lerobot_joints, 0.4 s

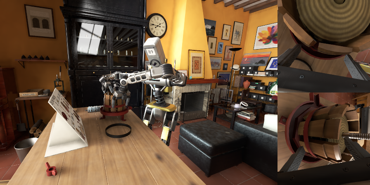R joints 88 86 -90 111 -48 59 -153, 401 -262 168, 20 74 -65, 17 62 76, 100. L joints 107 4 -113 77 -52 58 -46, 447 -95 131, -10 -35 -93, -96 27 0, 110. Torso joints 414. Base. Camera 1115 608 425, -77 -60 -20, -62 79 2
{"right_j1.pos": 87.9, "right_j2.pos": 86.3, "right_j3.pos": -90.5, "right_j4.pos": 111.2, "right_j5.pos": -48.0, "right_j6.pos": 58.6, "right_j7.pos": -153.2, "right_grip.pos": 91, "left_j1.pos": 107.3, "left_j2.pos": 4.0, "left_j3.pos": -112.8, "left_j4.pos": 76.9, "left_j5.pos": -51.9, "left_j6.pos": 58.5, "left_j7.pos": -45.7, "left_grip.pos": 100, "t1.pos": 413.5, "forward.pos": 0.0, "left.pos": 0.0, "turn_left.pos": 0.0}

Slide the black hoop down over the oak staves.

{"right_j1.pos": 93.7, "right_j2.pos": 88.7, "right_j3.pos": -83.9, "right_j4.pos": 117.2, "right_j5.pos": -65.4, "right_j6.pos": 67.3, "right_j7.pos": -113.1, "right_grip.pos": 95, "left_j1.pos": 110.1, "left_j2.pos": 8.2, "left_j3.pos": -114.9, "left_j4.pos": 77.5, "left_j5.pos": -51.3, "left_j6.pos": 63.5, "left_j7.pos": -51.8, "left_grip.pos": 29, "t1.pos": 413.7, "forward.pos": -0.1, "left.pos": 0.0, "turn_left.pos": 0.0}
